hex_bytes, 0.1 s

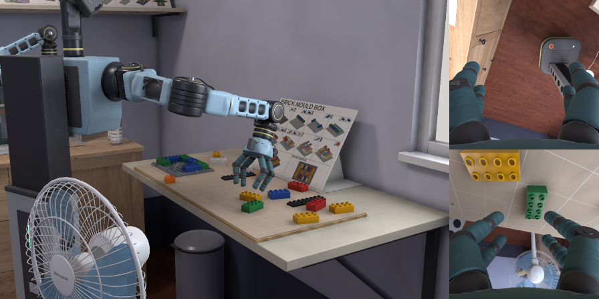R 71 423 1451, -27 91 -31, 76 1 -65, 52, tips 19 -34 131, 19 34 131, -19 34 131, -19 -34 131. L -695 211 2082, 0 100 0, 83 0 -55, 112, tips 19 66 131, 19 -66 131, -19 -66 131, -19 66 131. Base. Camera 510, 0 22 98, 100 1 0

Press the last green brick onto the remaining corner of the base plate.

7FA81C80A800800800883800800800800800800800800800800800800800800800800800800000800800800800800800800800800800800800800800800
